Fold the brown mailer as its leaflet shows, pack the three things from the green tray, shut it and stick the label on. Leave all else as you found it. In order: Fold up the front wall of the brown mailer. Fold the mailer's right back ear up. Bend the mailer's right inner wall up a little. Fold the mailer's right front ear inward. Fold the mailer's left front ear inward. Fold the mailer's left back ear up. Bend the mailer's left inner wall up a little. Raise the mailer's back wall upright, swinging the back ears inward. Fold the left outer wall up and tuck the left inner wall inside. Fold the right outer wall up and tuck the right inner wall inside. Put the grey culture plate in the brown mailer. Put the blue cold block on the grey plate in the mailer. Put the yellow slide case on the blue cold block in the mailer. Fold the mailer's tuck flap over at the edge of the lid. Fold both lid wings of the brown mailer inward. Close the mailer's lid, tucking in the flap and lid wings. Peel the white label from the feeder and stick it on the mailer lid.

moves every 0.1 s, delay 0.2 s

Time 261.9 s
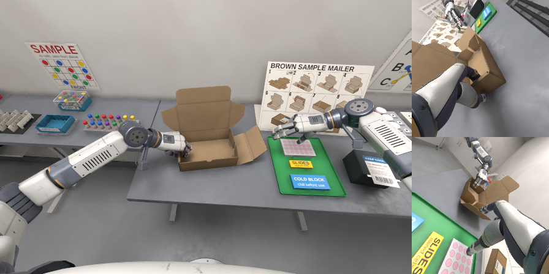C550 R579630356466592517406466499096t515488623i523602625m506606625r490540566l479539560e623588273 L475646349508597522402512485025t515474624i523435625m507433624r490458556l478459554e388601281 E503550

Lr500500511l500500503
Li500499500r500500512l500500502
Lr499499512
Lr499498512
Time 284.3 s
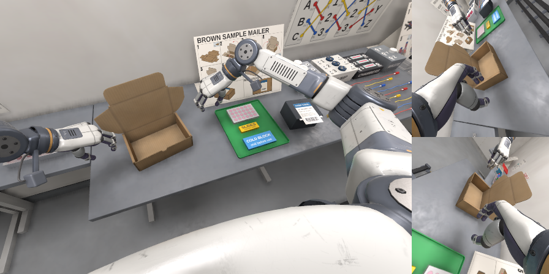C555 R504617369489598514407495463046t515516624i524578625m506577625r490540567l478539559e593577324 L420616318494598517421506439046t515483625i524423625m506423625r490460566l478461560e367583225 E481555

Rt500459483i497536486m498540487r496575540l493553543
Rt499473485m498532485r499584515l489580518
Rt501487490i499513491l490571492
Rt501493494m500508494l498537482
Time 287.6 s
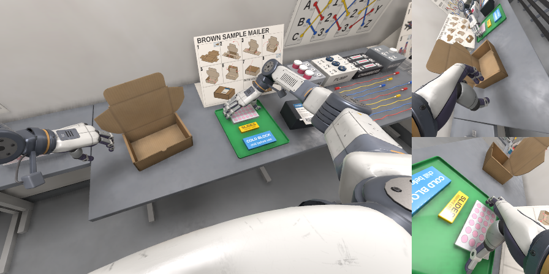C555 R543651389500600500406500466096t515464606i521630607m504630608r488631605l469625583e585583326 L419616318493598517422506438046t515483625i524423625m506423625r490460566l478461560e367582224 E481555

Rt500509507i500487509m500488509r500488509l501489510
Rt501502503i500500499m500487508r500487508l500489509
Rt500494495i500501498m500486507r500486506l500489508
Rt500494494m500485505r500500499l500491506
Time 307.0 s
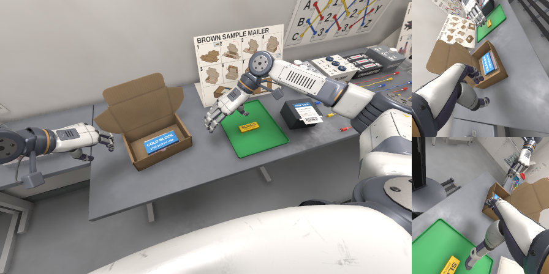C555 R525625355499600500411499454096t515469611i521624612m504626612r488623612l472617593e606576316 L419616318493598517422506438046t515483625i524423625m506423625r490460566l478461560e367582224 E481555

R538514522500507499500t500503503i500500499m500500499r500497502l500499500
R537514522500507500500t500499499i500496503m500496503r500496503l500497502
R535513520500506500500t500504502i500495503m500495503r500495503
R524509514t500504502i500496503m500496503
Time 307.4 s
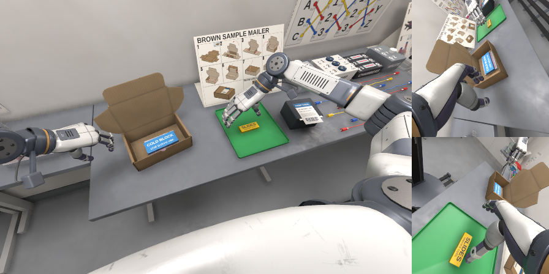C555 R540631364500600499407500462096t515477617i521617617m504618618r488617616l473610598e610574313 L419616318493598517422506438046t515483625i524423625m506423625r490460566l478461560e367582224 E481555

Rt500504502i500495502m500496502r500497502
Rt500503501l499503498
Rt500503501
Rt500503502m500499501
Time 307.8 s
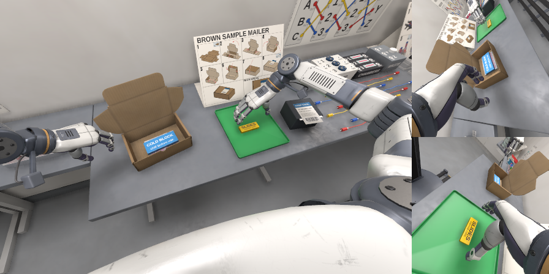C555 R548634368500600499406499466096t515480619i521611621m504613622r488612619l473605601e610574312 L419616318493598517422506438046t515483625i524423625m506423625r490460566l478461560e366582224 E481555

Rt500503501m500499500
R500506500t500501501
R500517500500501500500t500505502i500499501m500498501
R501527500t500499500i500502500m500501500
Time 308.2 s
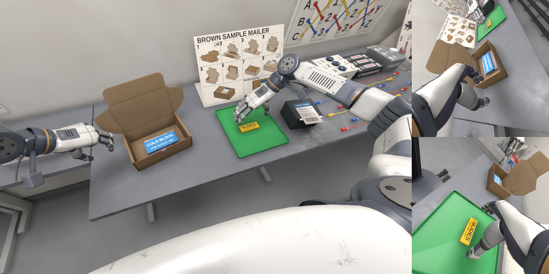C555 R548634368500600500406500466096t515483620i521610621m504611623r488612619l473607601e610575312 L419616318493598517422506438046t515483625i524423625m506423625r490460566l478461560e367582224 E481555

R501529501t500504501i500499500m500499500
R500526501t500498500i501500500m500501500l499503498
R500521501t500499500i500499500
R500515500i500501500
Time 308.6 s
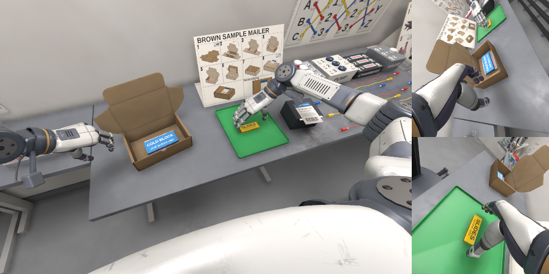C555 R548644368500600499406500467096t515486621i521610622m504610623r488612619l472607601e608579312 L419616318493598517422506438046t515483625i524423625m506423625r490460566l478461560e367582224 E481555

R500507500
R500502500
hold
Rt500512503i500489504m500487502r499488502l501487507
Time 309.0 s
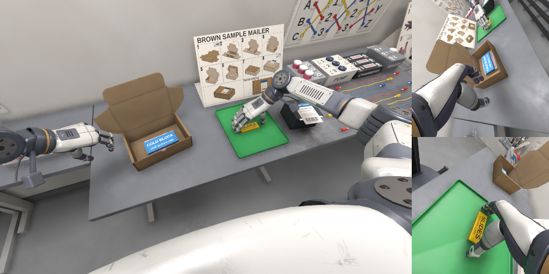C555 R548649369500600499406500467096t515484621i521610622m504611623r488612619l472609599e607580312 L419616318493598517422506438046t515483625i524423625m506423625r490460566l478461560e367582224 E481555

R500500500i500488504
Ri500489503
Rt500503501i500490500m500487500r500487501l500490503
Ri500488500m500487500r500486501l499494502
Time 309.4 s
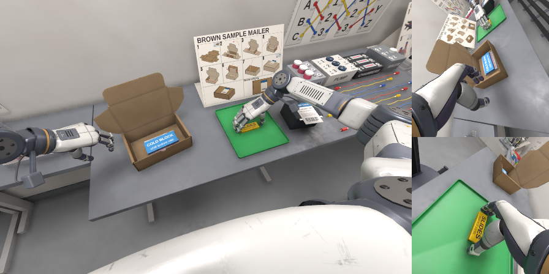C555 R548649369500600500406500467092t515494624i521601625m504601625r487601621l473595607e607580312 L419616318493598517422506438046t515483625i524423625m506423625r490460566l478461560e367582224 E481555

Rt500497500i500489500m500488501r500487500l499495501
Rt500494499i500494500m500494500r500490500l499497499
Rt500507502i500494500m500495500
Rt501518504i500493500m500496500
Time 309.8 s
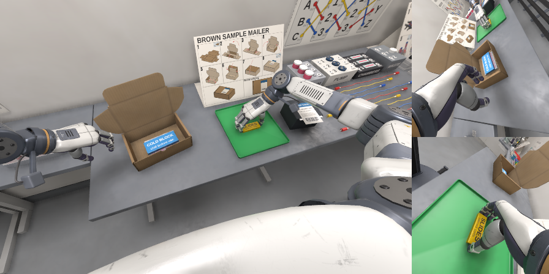C555 R548649369500600500406500467084t515491623i521589625m504590625r487587622l473584611e607580312 L419616318493598517422506438046t515483625i524423625m506423625r490460566l478461560e367582224 E481555

Rt501524505i500492500m500496500
hold
Ri500490500m500494499r500499500l500499500
Rt500519503
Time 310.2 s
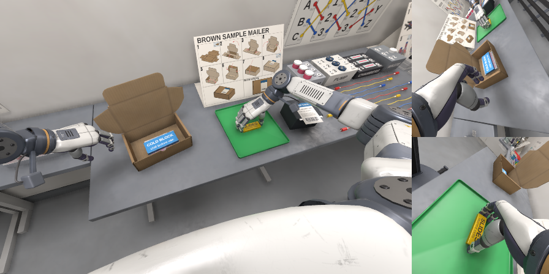C555 R548648369500600500406500467082t515492624i521589625m504589625r487582622l473583609e607580312 L419616318493598517422506438046t515483625i524423625m506423625r490460566l478461560e367582224 E481555

hold
hold
R499488500500499501500e503492501
R498474499500498501500
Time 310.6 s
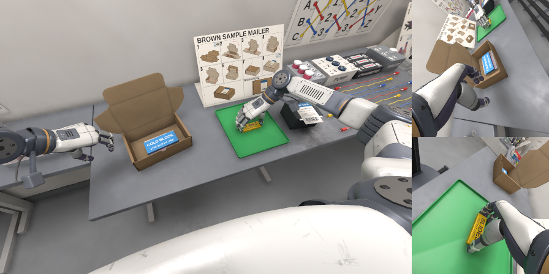C555 R548648369501600500406500467082t515492624i521589625m504589625r487581622l472582609e607580312 L419616318493598517422506438046t515483625i524423625m506423625r490460566l478461560e367582224 E481555

R495464498500497500500
R488467493500497500500
R474471485500497500500
R460475477500497500500
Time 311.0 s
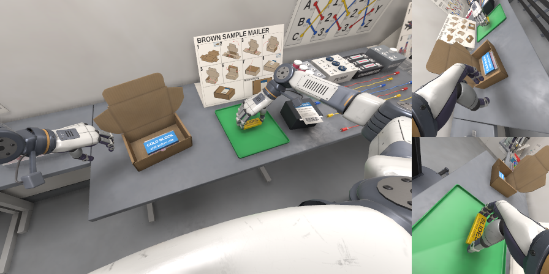C555 R547639368500600500407500464082t515492624i521589625m504590625r487581622l472582609e609576312 L419616318493598517422506438046t515483625i524423625m506423625r490460566l478461560e367582224 E481555

R451478473500497500500t501519503m500493500
R448481473500497500500e488500511
R446485477e482503515
R445489481499498501500e475507518
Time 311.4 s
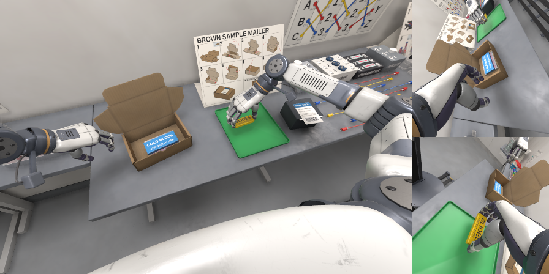C555 R531629359500600500408501461082t515493624i521589625m504590625r487581622l472582609e607575315 L419616318493598517422506438046t515483625i524423625m506423625r490460566l478461560e367582224 E481555

R444493486499497501500e469509520
R443495489500497501500
R441499492500497500500
R440501493500497500500
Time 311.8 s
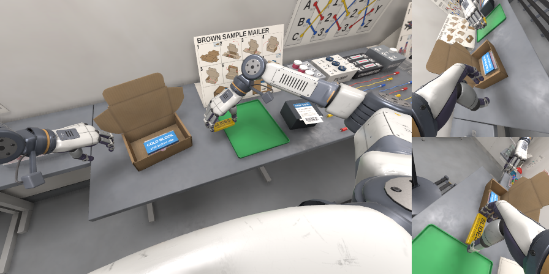C555 R509625352500600500410500457082t515493624i521589625m504590625r487581622l472582609e595578322 L419616318493598517422506438046t515483625i524423625m506423625r490460566l478461560e367582224 E481555

R439502495500497500500
R439502495
R439502495500498501500e447503515
R440502495500497501500
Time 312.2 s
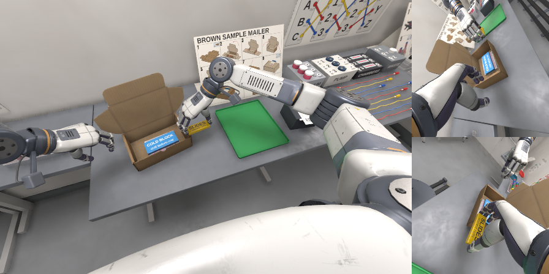C555 R485626350500600500411500454082t515493624i521589625m504590625r487581622l472582609e576582330 L419617318493598517422505438046t515483625i524423625m506423625r490460566l478461560e367582224 E481555

R439501495501497500500
R443502495501497500500
R462501496
R485501499
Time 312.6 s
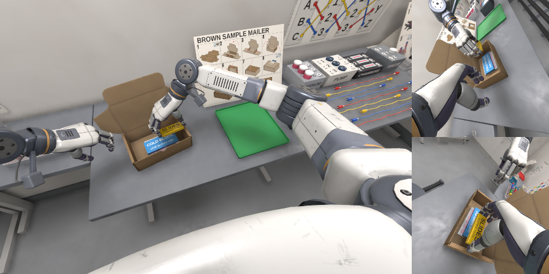C555 R462626347500600500413500451082t515493624i521589625m504590625r487581622l472582609e553582334 L419616318493598517422505438046t515483625i524423625m506423625r490460566l478461560e367582224 E481555

hold
hold
R501500500
hold
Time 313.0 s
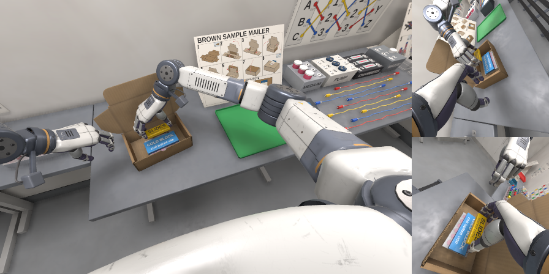C555 R455626347500600500414500450082t515493624i521589625m504590625r487581622l472582609e550582334 L419616318493598517422506438046t515483625i524423625m506423625r490460566l478461560e366582224 E481555

R500502500
R500514500
R500527500
R500532499
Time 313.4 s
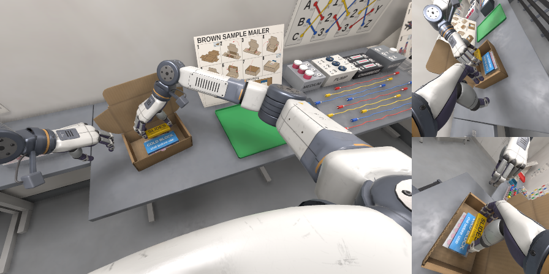C555 R455627347500600500414500450082t515493624i521589625m504590625r487581622l472582609e550583333 L419616318493598517422506438046t515483625i524423625m506423625r490460566l478461560e367582224 E481555

R500528500
R500523500e498507497
R500517500
R500510500
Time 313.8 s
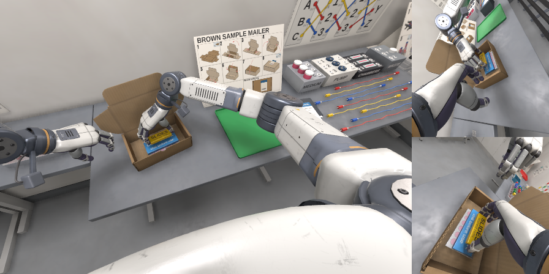C555 R455639347500600500414500450082t515493624i521589625m504590625r487581622l472582609e549588331 L419616318493598517422506438046t515483625i524423625m506423625r490460566l478461560e367582224 E481555

hold
hold
hold
Rt500509502i500495500m500496500
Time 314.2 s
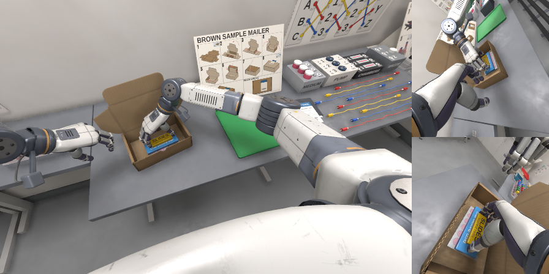C555 R455642347500600500414500450082t515492624i521589625m504590625r487581622l472582609e548588331 L419616318493598517422506438046t515483625i524423625m506423625r490460566l478461560e367582224 E481555

Rt501500500i500499500m500499500
Rt500498499i500502500m500502500r500502500l500502500
Rt500497499i500504500m500505500r500505500l500503500
Rt499493497i500513500m500516500r500515500l500510499
Rt500493496i500514499m500517499r500522500l500517495
Rt500498499i500509499m500516498
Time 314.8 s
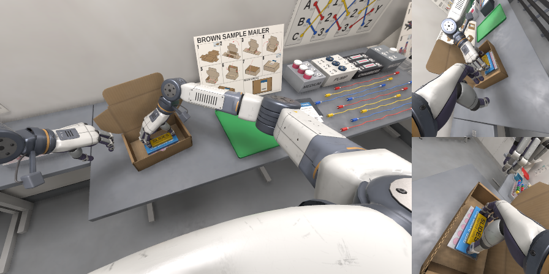C555 R455642347500600500414500450092t515488623i521595625m504595626r487587622l472587609e549589331 L419616318493598517422506438046t515483625i524423625m506423625r490460566l478461560e367582224 E481555

Rt500504502m500506499r500509499l500510495
R500493500t500506503m500499500r500503500
R500479500t500504502m500495501r500501500
R500467500
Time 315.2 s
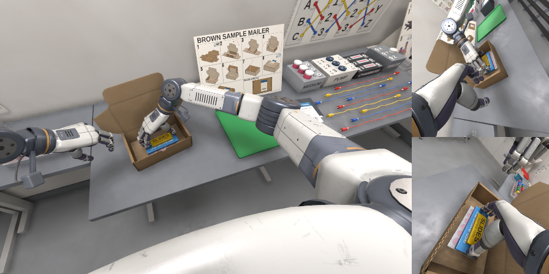C555 R455641347500600500414500450096t515488623i521604624m504609624r487604622l473601604e549588331 L419616318493598517422506438046t515483625i524423625m506423625r490460566l478461560e367582224 E481555

R500463500
R500471500
R500484500
hold
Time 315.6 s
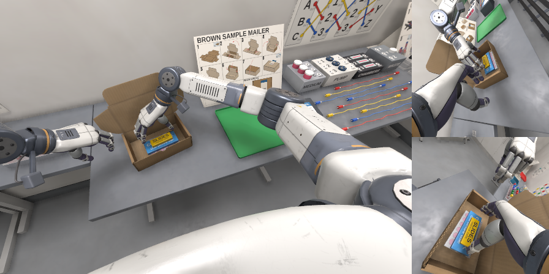C555 R455629347500600500414500450096t515489624i521604624m504605625r487605622l473601604e550583333 L419616318493598517422506438046t515483625i524423625m506423625r490460566l478461560e367582224 E481555

hold
hold
B500500501
R501500501500501500500 B500498503
R503500502 B500497507
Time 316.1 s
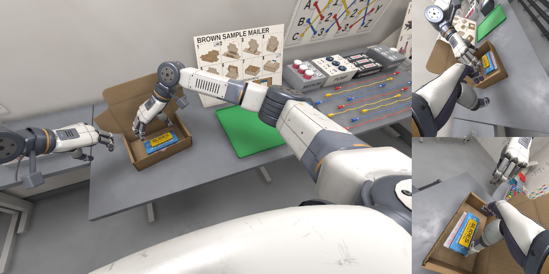C555 R455627347500600500414500450096t515489624i521604624m504605625r487605622l473601604e550583333 L419616318493598517422506438046t515483625i524423625m506423625r490460566l478461560e367582224 E481555

R505500502500502500500 B500495510
R507501502500503500500 B500493513
R507500503500504500500 B500491516
R508500504500504500500 B500491519
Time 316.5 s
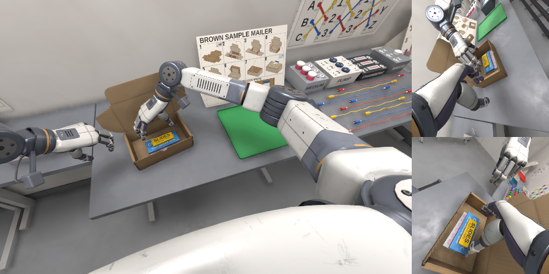C555 R457628348500600500412500452096t515489624i521604624m504605625r487605622l473601604e552583333 L419616318493598517422506438046t515483625i524423625m506423625r490460566l478461560e367582224 E481555

R509500505500504500500 B500490521
R509500504500504500500 B499489522
R510500504500505500500e512498500 B499488523
R511499504500505500500e513497500 B499488524
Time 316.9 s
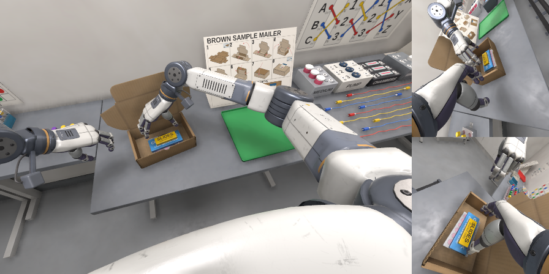C555 R460628349500600500410500457096t515489624i521604624m504605625r487605622l473601604e556583333 L419616318494598517422506438046t515483625i524423625m506423625r490460566l478461560e367582224 E481555

R510500506500505500500e512497500 B499489523
R509500505500505500500 B499489522
R508500504500504500500 B499490520
R508500503500504500500 B498491518
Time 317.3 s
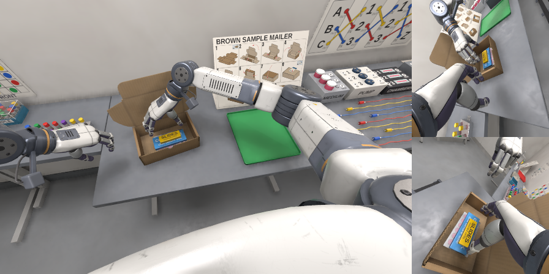C555 R464628351500600500407500463096t515489624i521604624m504605625r487605622l473601604e560583333 L419616318493598517422506438046t515483625i524423625m506423625r490460566l478461560e367582224 E481555

R508500503500503500500 B498493516
R506500502500503500500 B499494513
R504500503 B500495510
B499497506
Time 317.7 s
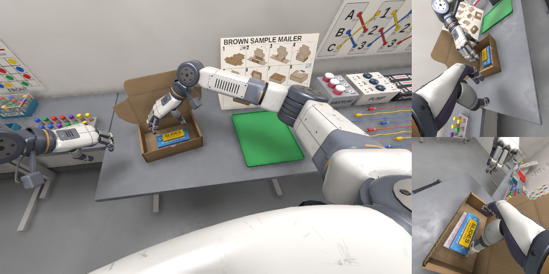C555 R467628352500600500405500468096t515489624i521604624m504605625r487605622l473601604e563583333 L419616318493598517422506438046t515483625i524423625m506423625r490460566l478461560e366582224 E481555

hold
hold
R500500499
hold
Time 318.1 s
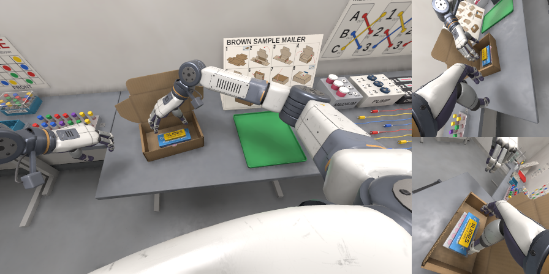C555 R467628353500600500405500468096t515489624i521604624m504605625r487605622l473601604e564583333 L419616318493598517422506438046t515483625i524423625m506423625r490460566l478461560e366582224 E481555

hold
hold
hold
hold
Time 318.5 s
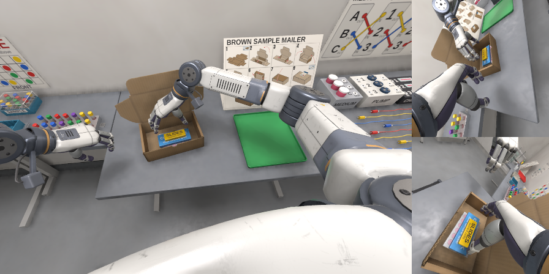C555 R467628353500600500405500468096t515489624i521604624m504605625r487605622l473601604e564583332 L419616318493598517422506438046t515483625i524423625m506423625r490460566l478461560e367582224 E481555

hold
R502488498501508501500i500497501r500497500l499500500
R503476495501516502500t500505501i500494501m500498500r500494500l500498501
R504468494501520503500t500504501i500495501m500495500r500496500
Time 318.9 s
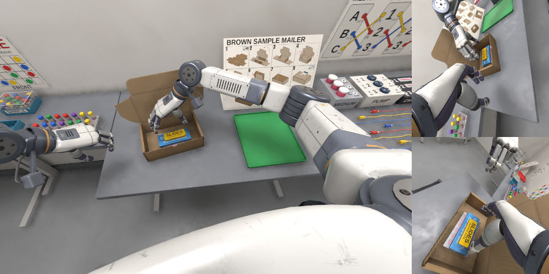C555 R468627352500600500404500471096t515489624i521604625m504605625r487605622l472601604e565582332 L419616318493598517422506438046t515483625i524423625m506423625r490460566l478461560e367582224 E481555

R504469494501521503500t500506500i500494500m500495500r500496500l500497501
R504469496502521503500t500505500m500495500r500496500
R503470496502521503500i500496500m500495500r500496500l499497501
R502470498501521503500t500505500i500497500m500495500r500496500l499500500
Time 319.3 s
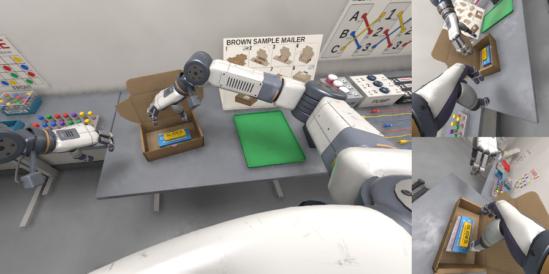C555 R469614350496600503400496499086t515496624i521596625m504599625r487599622l473595607e573578332 L419616318493598517422506438046t515483625i524423625m506423625r490460566l478461560e367582224 E481555

R501469499501521503500t500505500i500495500m500495500r500495500l499499501 L503501502500501500500i500501500m500501500
R500469502501521503500t500505500i500495500m500495500 L516507513500505499500
R499470504501521503500t500505500i500495500m500495500r500495500l500498501 L530515525501510498500t500499500
R499471507501521503500t500505500i500496500m500495500r500495500 L539520533501514498500i500501500
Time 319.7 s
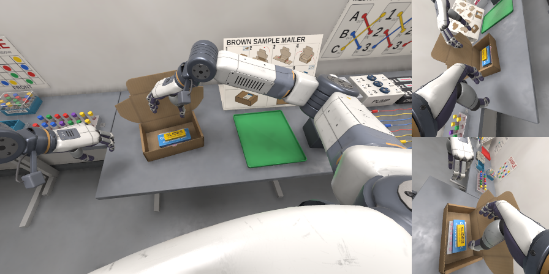C555 R469602350493600507404492527075t515502624i521591625m504593625r487593622l472592608e576574333 L421617320494598517421506439045t515483625i524423625m506423625r490460566l478461560e367584227 E481555

R498472508502520503500t500505500i500495500m500495500r500495500l500495501 L541520534501514498500t500498500
R497471509502520503500t500504500i500495500m500495500r500495500l500496500 L541519533501514498500t500494499i500502500m500503499r500500499l501500499
R496471508501520503500t500504500i500495500m500495500r500495500l500497500e486485507 L538518530502513498500t500499500i500501500m500501500r500500501l501500500
R496472509501521503500t500504500i500495500m500495500r500495500l500501499 L525512520502509499500r500500501
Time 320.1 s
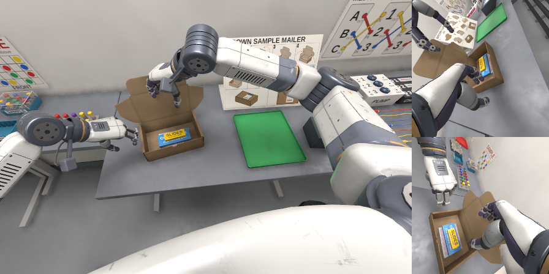C555 R469591353492599511416487553064t515507624i521585625m504587625r487587622l473585610e573571335 L437625332501598519411509455042t515481625i524424625m506424625r490460566l479461560e377594244 E481555

R496475511502521503500t500504500i500495500m500495500r500495500l499497498 L510505509
R494480513502521503500t500504500i500495500m500495500r500495500
R492483515502521503500t500504500i500495500m500495500r500495500l499508498 L499499499r500500499
R489490519501521502500t500504500i500496500m500495500r500495500
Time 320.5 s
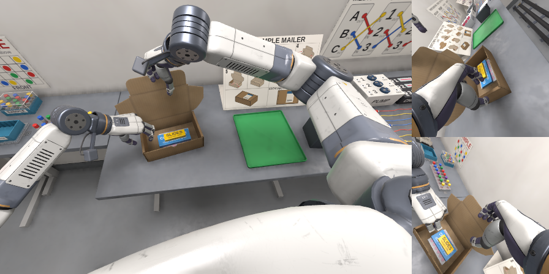C555 R467581358491598515435482574053t515512624i521579625m504581625r487581622l473580610e566566337 L443628338503598520408510463041t515481625i524425625m506425625r490460567l479461560e382597251 E481555

R488496523501520502500t500504500i500495500m500495500r500495500
R486502526502520503500t500504500i500495500m500495500r500495500
R487503526502519503500t500504500m500495500r500496500
R491502517502513502500t500504500r500497500
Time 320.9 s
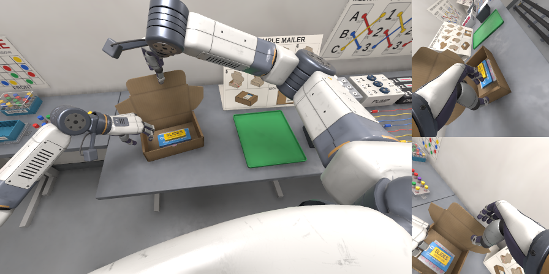C555 R462578367492598519459479589043t515516624i521573625m504575625r487575622l472591609e555564339 L443628338503598520408511463041t515481625i524425625m506425625r490460566l479461560e382597250 E481555

Rt499504500
Rt500501500i500499500
Rt500506499i500496499m500498500
Rt500502500i500499500m500499500l500489500
